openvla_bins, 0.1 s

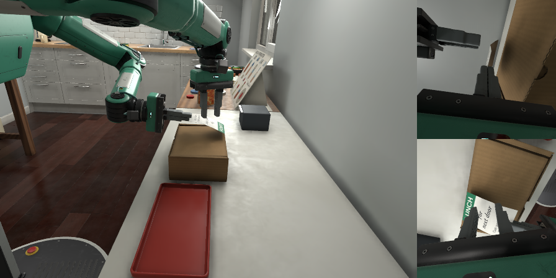R 6 -76 723, -3 91 41, -91 14 -39, 30. L -63 -68 764, 99 12 5, -13 90 41, 0. Base. Camera 383, 4 -91 -41

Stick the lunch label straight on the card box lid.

128 128 128 128 128 128 71 125 132 122 128 128 128 0 128 128 128
